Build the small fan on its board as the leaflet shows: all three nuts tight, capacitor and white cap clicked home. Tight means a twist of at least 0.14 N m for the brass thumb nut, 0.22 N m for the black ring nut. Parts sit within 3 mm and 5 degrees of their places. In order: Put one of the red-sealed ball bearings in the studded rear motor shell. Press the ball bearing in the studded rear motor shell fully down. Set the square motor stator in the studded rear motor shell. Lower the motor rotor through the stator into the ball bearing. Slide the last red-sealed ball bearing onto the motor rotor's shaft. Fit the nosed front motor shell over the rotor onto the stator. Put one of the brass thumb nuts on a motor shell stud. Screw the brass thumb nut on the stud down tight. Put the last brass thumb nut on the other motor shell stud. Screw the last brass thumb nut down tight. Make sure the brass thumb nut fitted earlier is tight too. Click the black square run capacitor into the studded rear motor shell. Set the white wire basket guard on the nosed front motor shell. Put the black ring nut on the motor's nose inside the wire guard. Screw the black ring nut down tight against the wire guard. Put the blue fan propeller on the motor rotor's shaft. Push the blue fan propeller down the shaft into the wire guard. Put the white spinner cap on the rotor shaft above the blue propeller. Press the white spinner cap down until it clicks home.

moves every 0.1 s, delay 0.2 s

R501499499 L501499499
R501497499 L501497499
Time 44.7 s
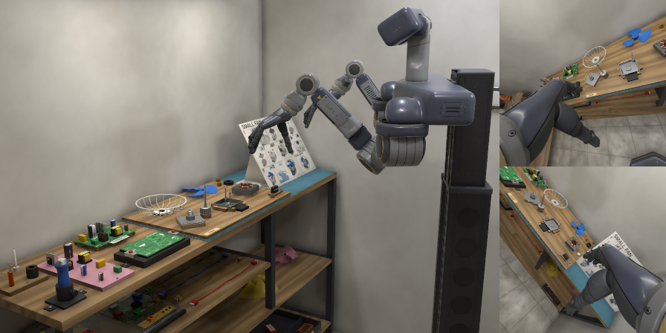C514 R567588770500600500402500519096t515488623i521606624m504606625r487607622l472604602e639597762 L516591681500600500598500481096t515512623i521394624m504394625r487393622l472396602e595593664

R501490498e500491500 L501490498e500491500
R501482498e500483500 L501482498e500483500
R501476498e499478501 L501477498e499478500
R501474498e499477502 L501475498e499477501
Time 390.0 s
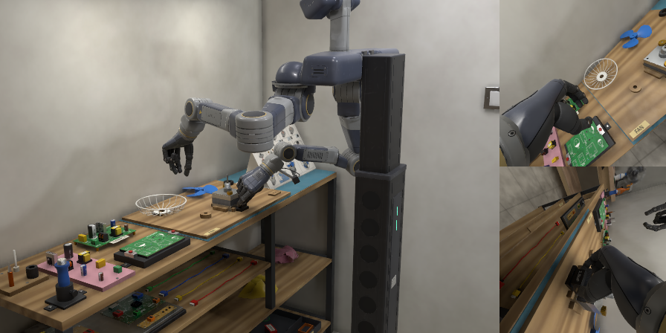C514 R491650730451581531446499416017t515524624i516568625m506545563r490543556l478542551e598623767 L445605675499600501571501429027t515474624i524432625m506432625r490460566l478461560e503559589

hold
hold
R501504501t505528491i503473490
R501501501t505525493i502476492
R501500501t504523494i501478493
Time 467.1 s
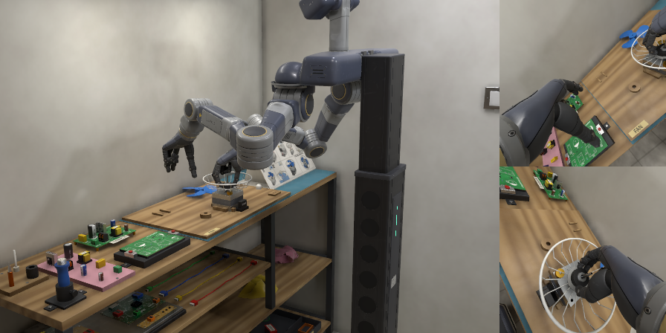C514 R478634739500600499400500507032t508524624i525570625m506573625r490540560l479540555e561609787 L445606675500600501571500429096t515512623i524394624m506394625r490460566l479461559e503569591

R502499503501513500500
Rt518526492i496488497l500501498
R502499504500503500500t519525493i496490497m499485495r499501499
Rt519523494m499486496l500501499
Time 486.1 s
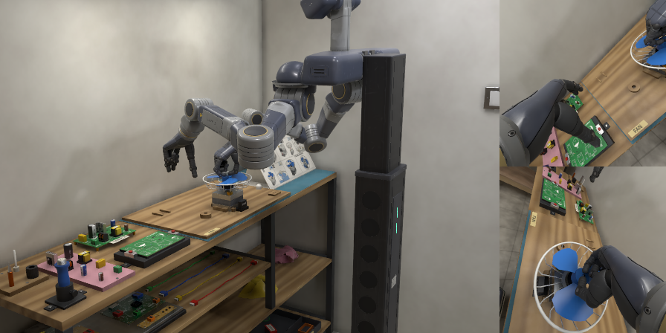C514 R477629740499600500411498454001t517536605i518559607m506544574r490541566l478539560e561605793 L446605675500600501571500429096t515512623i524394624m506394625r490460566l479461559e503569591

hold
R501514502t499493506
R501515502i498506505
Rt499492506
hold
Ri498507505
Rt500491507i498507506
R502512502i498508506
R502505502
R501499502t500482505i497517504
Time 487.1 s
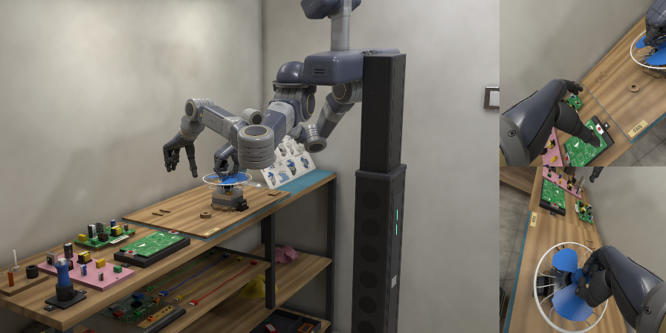C514 R477629740498600500411498454001t517535605i518559607m506544574r490541566l478539560e561605793 L446605675500600501571500429096t515512623i524394624m506394625r490460566l479461559e503569591

R501493502t499482504i497517503
R502488501t499485502i498513501
R503485499t500500498i501498498
R503488499t500508496i501492497
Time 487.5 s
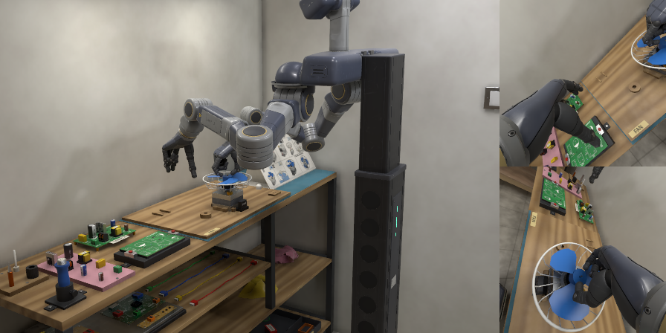C514 R477627741500600500411500454026t517519611i516575612m506544574r490541566l478539560e559603794 L445606676500600500571500429096t515512623i524394624m506394625r490460566l479461559e503569591

Rt500509496i501492497
Rt500506497
hold
hold
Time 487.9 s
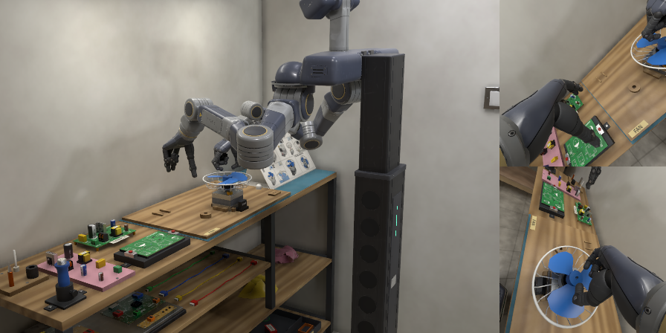C514 R477623740500600500411500454018t517524608i517569609m506544574r490541566l478539560e558602794 L445605675500600501571500429096t515512623i524394624m506394625r490460566l479461559e503569591

hold
R501499500
hold
hold
hold
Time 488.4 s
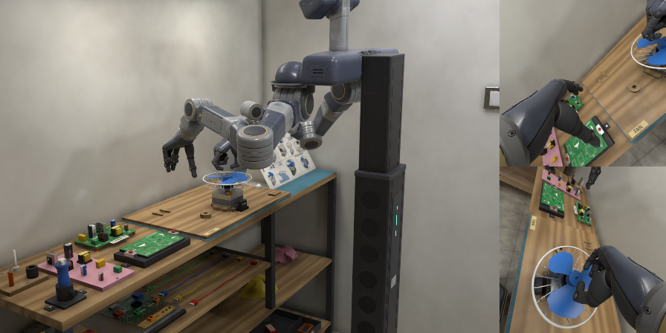C514 R477623740500600500411500454014t517527606i517568608m506544574r490541566l478539560e558602794 L445606675500600501571500429096t515512623i524394624m506394625r490460566l479461559e503569591

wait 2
Li499500500m500506500
Li496500500m499533495
Li494500500m499555473
Li493500500m500550457
Lm502526461
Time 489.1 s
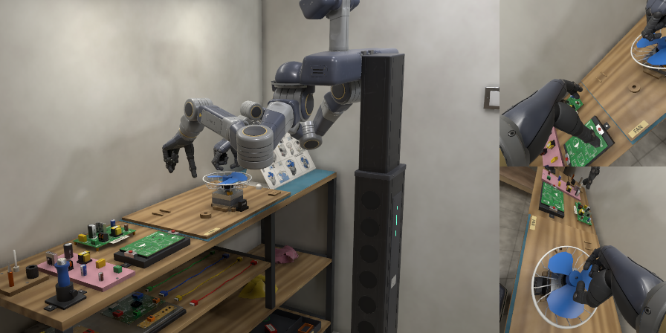C514 R477623740500600500411500454014t517527606i517568608m506544574r490541566l478539560e558602794 L445606675500600501571500429085t516512623i520394624m504431617r490460566l479461559e503569591

hold
Lm500502493
Lm500500495
R502499501 L502499502t500492501i500504501
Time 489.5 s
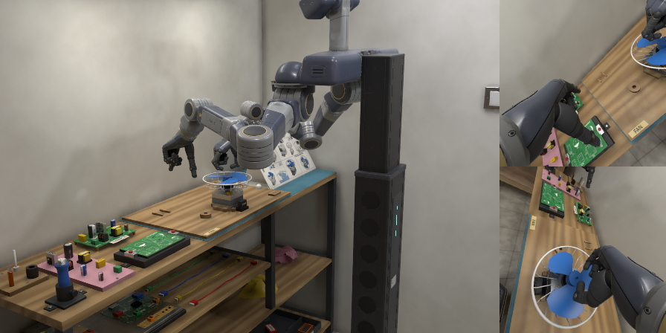C514 R477623740500600500411500454014t517527606i517568608m506544574r490541566l478539560e558602794 L445606675500600501571500429072t515512623i515394624m506456579r490460566l479461559e503569591

R506493506500502500500 L506499510500499500500t500484501i500512502
R512485511499505501500e507497508 L510499520501499500500t500485501i500512502
R517477517499508501500 L515499532501499500500t500488500i500513500
R522471522500510500500 L520499541501498499500t499487500i500511500e466497519
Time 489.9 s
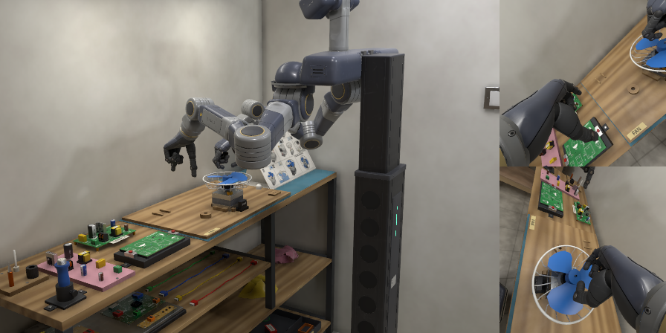C514 R478621742500600500410500456014t517527606i517568608m506544574r490541566l478539560e559602795 L447606678500600501571500430056t516500624i515403625m506456575r490460566l479461559e502569591

R526469525500511499500 L522500546501498499500t499486500i500510500e460497526
R529472528500511499500 L522500547502498499500t500487500i500512500e459500532
R532479531500511500500 L522499547502498498500t500497500i500511500
R534486533500512500500 L522499547502498498500t500499500i500505500
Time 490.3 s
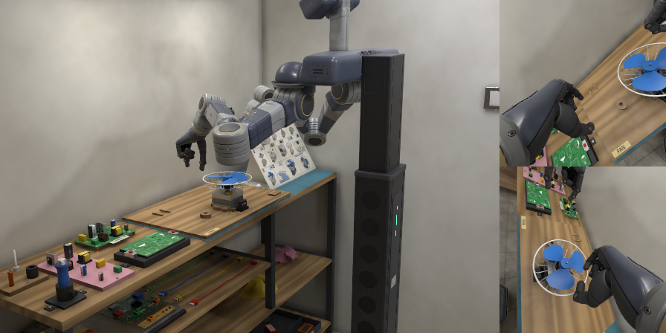C514 R490607753500600499404500473014t517527606i517568608m506544574r490541566l478539560e566599801 L456606699502600503573501432030t515482625i515419626m506456574r490460566l479461559e484569603

R536493535500512499500 L522499548502498499500t500498500i500504500
R536498535500511499500 L522499548502498499500e466499554
R536500535500511500500 L523500548502498499500t500497499i500506499m500500499r500500499e471497557
R536500536500511500500 L523500547501498499500t500500499i500501500m501500500r500499500e477500561
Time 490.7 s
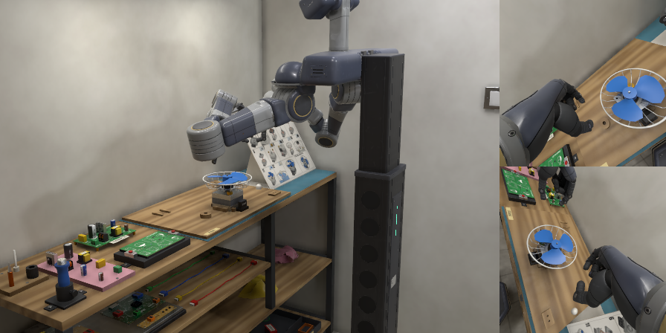C514 R505603769499600499400499491014t517527606i517568608m506544574r490541566l478539560e582603801 L465605721505600506575500434024t515480625i515426626m506456574r490460566l479461559e467569624

R536500535500511499500 L523502546501498499500t500499500m500500501r500499500e483501559
R536500535500511499500 L523505546502498499500t500500501m500500501r500500501e490502557
R535499535501511499500 L523511544502498499500e496506553
R535499534500511499500 L523518541502498498500e502510549
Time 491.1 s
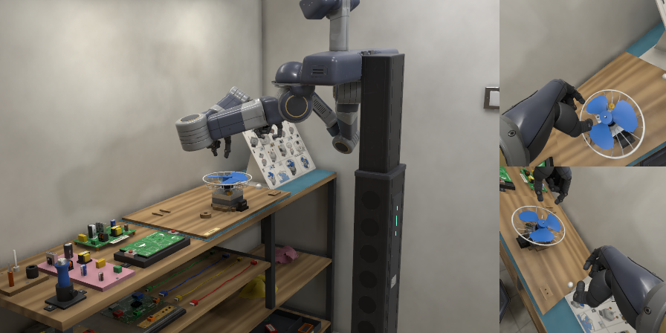C514 R520603785499600499400499508014t517527606i517568608m506544574r490541566l478539560e599608795 L475607742506600508577500437022t515479624i515427626m506457575r490459566l479461559e459569651

R535500534500511500500 L523523539502498499500e506513544
R535500534500511500500 L523526537503498499500e510515540
R533500531500511499500 L523528536503498499500e513515538
R529500527501509499500 L522528536502498499500e515514538
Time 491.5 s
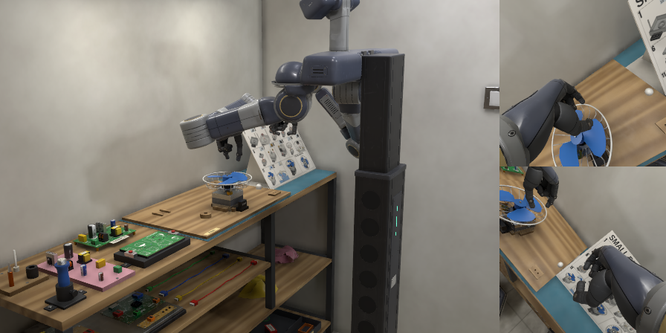C514 R534603799499600499403499523014t517527606i517568608m506544574r490541566l478539560e608610789 L483615759508599510579500439022t515479625i515427626m506457575r490460567l479461559e460573667

R521499521501507500500 L522527536502498499500e518514537
R514499514500505500500 L523528535502498499500e520513535
R507500506 L522528535503498499500e522512533
R503499501 L522527535503498499500e524511532
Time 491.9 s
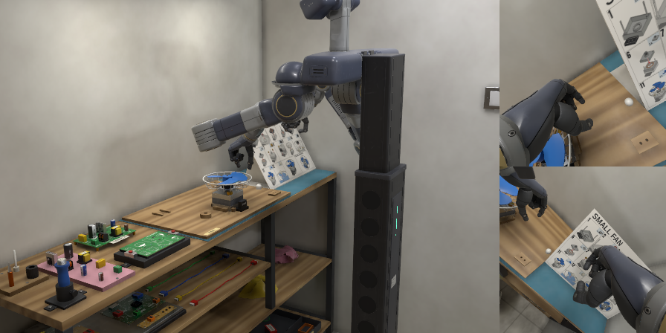C514 R545603811499600499407499536014t517527606i517568608m506544574r490541566l478539560e614612784 L493628776509599513581500442022t515479625i515427626m506457575r490460567l479461559e467579684

L521526533502498499500e525509530
R500499498 L518523530502498499500e525507527
L514517522502498499500e520505519
L509511514e514503513
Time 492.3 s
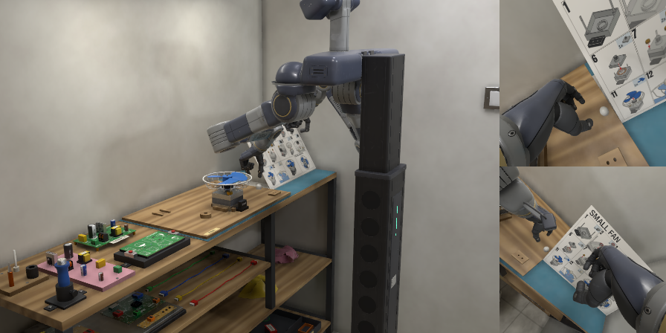C514 R546603812499600499407500536014t517527606i517568608m506544574r490541566l478539560e615611784 L504642793510598516583500444022t515479625i515427626m506457575r490460567l479461559e480585702

L504504507
L501500501
hold
hold
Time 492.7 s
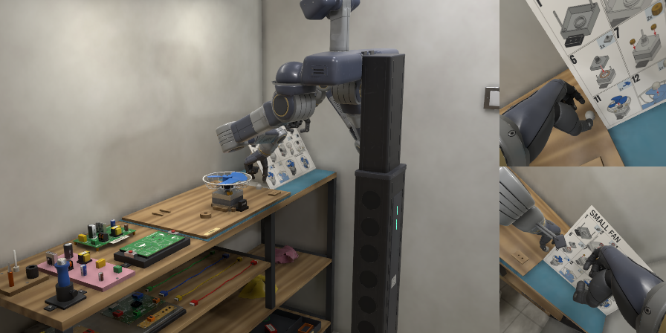C514 R546603812499600499407500536014t517527606i517568608m506544574r490541566l478539560e615611784 L506645797511598517584500445022t515479625i515427626m506457575r490460567l479461559e484585706

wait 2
R500500498
L500499498
R500499498
hold
R500499498 L500499498
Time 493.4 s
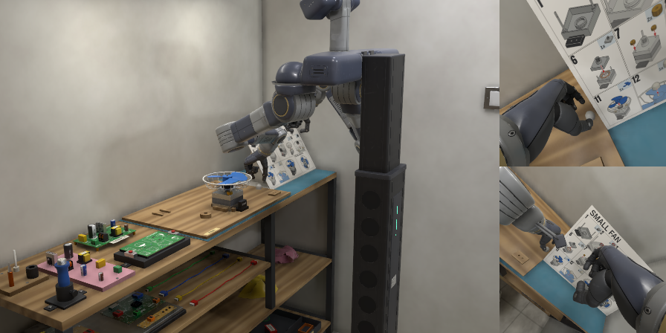C514 R546603812499600499407500536014t517527606i517568608m506544574r490541566l478539560e615611783 L506645797511598517584500445022t515479625i515427626m506457575r490460567l479461559e484585705

hold
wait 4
L500506498501500499500
L500512497
L501513497
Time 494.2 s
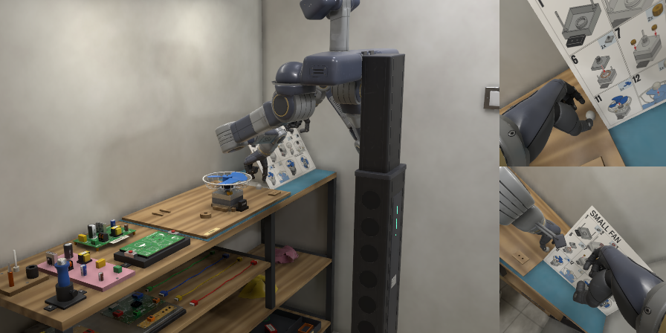C514 R546603812499600499407500536014t517527606i517568608m506544574r490541566l478539560e615611784 L506645797511598517584500445022t515479625i515427626m506457575r490460567l479461559e484585705

L501512498
L500512499
L500510499
L501505499
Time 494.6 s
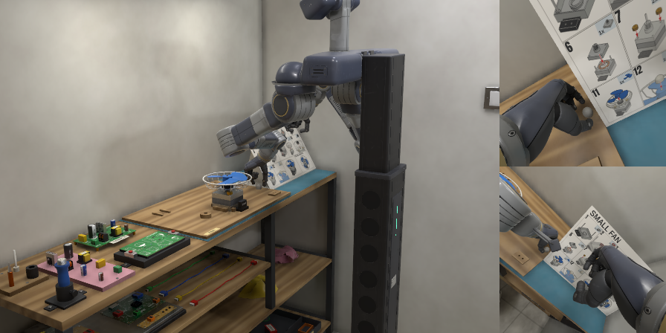C514 R546603812499600499407500536014t517527606i517568608m506544574r490541566l478539560e615611784 L506651797512598518584500445022t515479625i515427626m506457575r490460567l479461559e485588704

hold
hold
Lt500494500i500505500
Li500511500
Lt500494500i500506500
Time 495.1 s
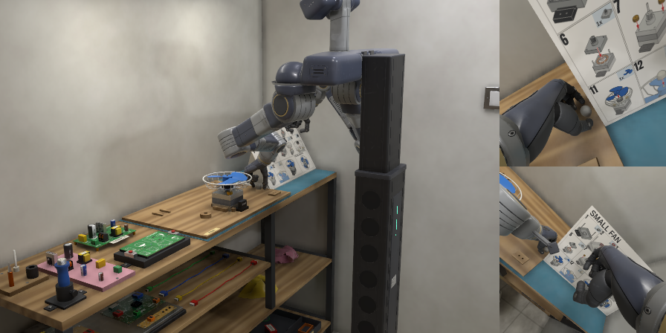C514 R546603812499600499407500536014t517527606i517568608m506544574r490541566l478539560e615611784 L506653797512598518584500445022t515478625i515427626m506457575r490460567l479461559e486590704

Lt500494500i500507500
Lt500498499i500503499r500500499
Lt501494498i501508498m500500499
Lt501489496i502513496m500500497r500500497l500500498
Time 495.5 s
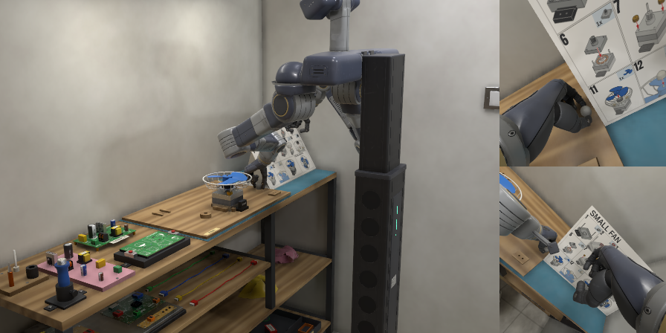C514 R546603812499600499407500536014t517527606i517568608m506544574r490541566l478539560e615611784 L506653797512598518584500445011t515472625i515435626m506457575r490460567l479461559e486590704

Lt501485496i502514496r500500497l501500497
Lm500500497r500500497
Li502514496m500500497r500500497l501499497
Lm500500497r500500497
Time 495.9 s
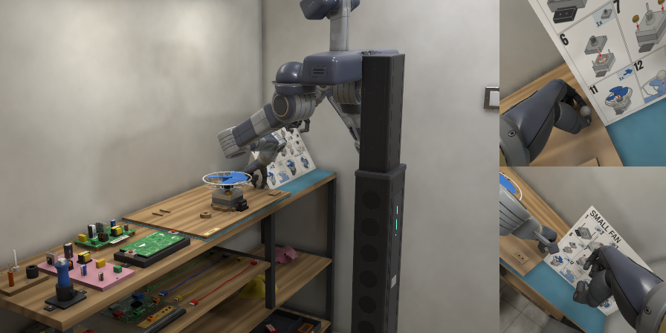C514 R546603812499600499407500536014t517527606i517568608m506544574r490541566l478539560e615611784 L506653797512598518584500445009t515471624i516438625m506456572r490460563l479461557e486590704

L500495498t502485496m500500497r500500497l500500498
L500489498m500500497r500500497l500500498e496493501
L500485499
L500484499m500500497r500499498l500499498
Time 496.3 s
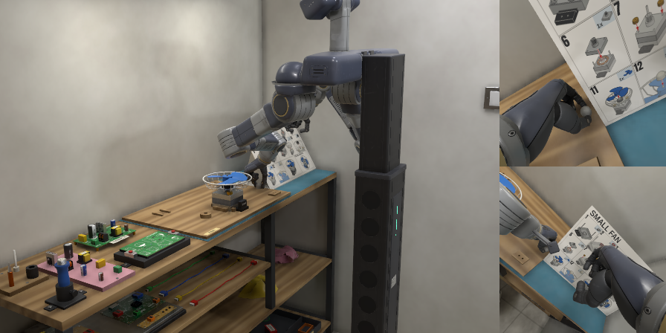C514 R546603812499600499407500536014t517527606i517568608m506544574r490541566l478539560e615611784 L506652796512598518584500445009t515471624i516438626m506456568r490460560l479461554e485589704

L500486499
L500488499m500500497r499499498
L500492498
Lm500499498r499499499l500499499
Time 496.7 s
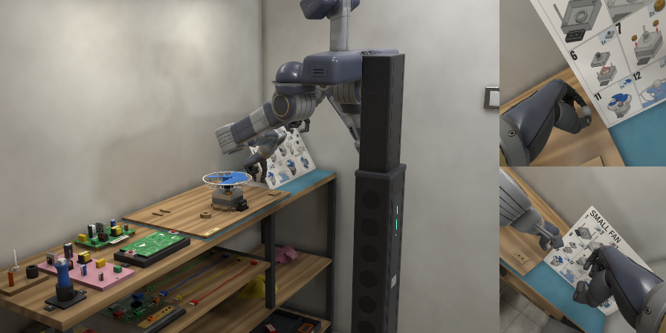C514 R546603812499600499407500536014t517527606i517568608m506544574r490541566l478539560e615611783 L506646797511598518584500445009t515471624i516438626m507456565r491459558l479460552e484586704

hold
L501500499
Lt503485496r500498499
hold
hold
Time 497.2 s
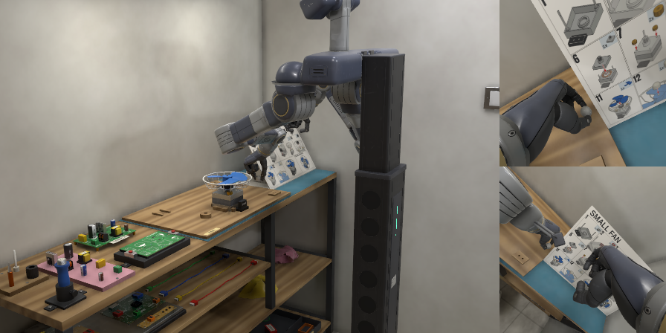C514 R546603812499600499407500536014t517527606i517568608m506544574r490541566l478539560e615611783 L506645797512598518584500445010t515471624i516438626m507455563r490458556l478459551e483586704

hold
hold
hold
L496494492
L491487485
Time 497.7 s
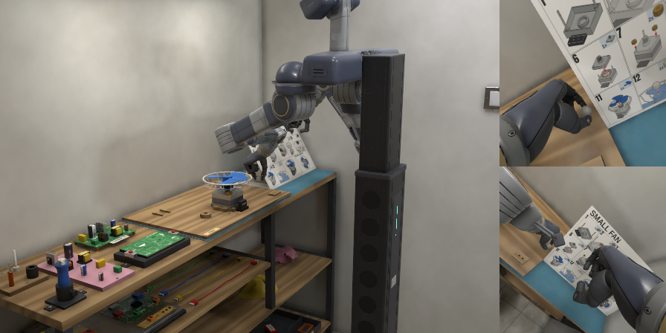C514 R546603812499600499407500536014t517527606i517568608m506544574r490541566l478539560e615611783 L506645796512598518584500445010t515471624i516438626m507455563r490457556l478459551e483586704

L486481477499500499500e481494482
L482476471e477491477
L480473468499501500500e476491472
L479472466e478491470
